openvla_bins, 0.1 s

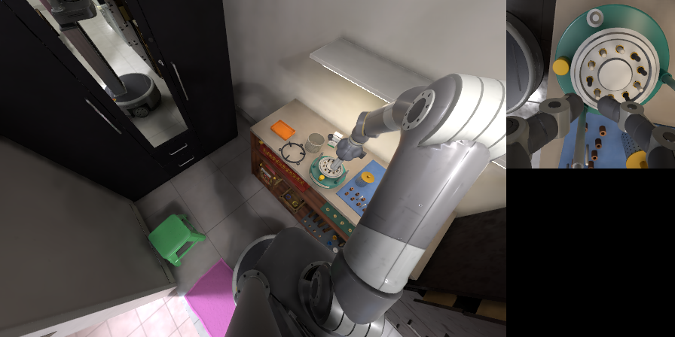R 410 -24 848, -1 47 88, 66 -66 36, 13, tips 0 -19 176, 30 125 157, 0 17 178, -30 125 157. Base. Camera 905, 0 -48 -88

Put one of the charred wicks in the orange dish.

128 134 138 128 128 128 22 128 128 128 128 128 128 128 128 128 128 128 128 128 128 128
